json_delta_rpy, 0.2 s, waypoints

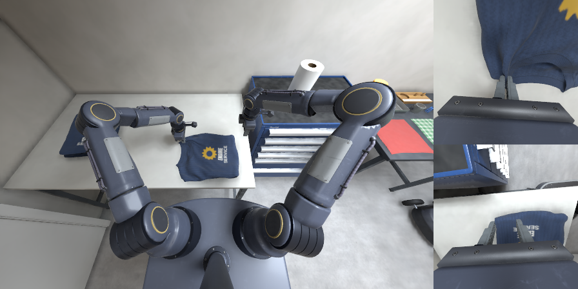R 520 -149 987, 10 0 -99, -99 0 -10, 46. L 544 205 850, 2 0 -100, -100 0 -2, 4. Base. Head 0 57. Camera 44 0 1587, 54 0 -84, 0 -100 0

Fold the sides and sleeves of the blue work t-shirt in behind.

{"right": {"position": {"x": -0.1, "y": 0.0, "z": 0.0}}, "left": {"position": {"x": -1.2, "y": -2.4, "z": 20.3}, "rotation": {"roll": 0.0, "pitch": -1.5, "yaw": -0.2}, "grip": 0.00}, "base": {"forward": 0.0, "left": 0.1, "turn_left": 0.0}}
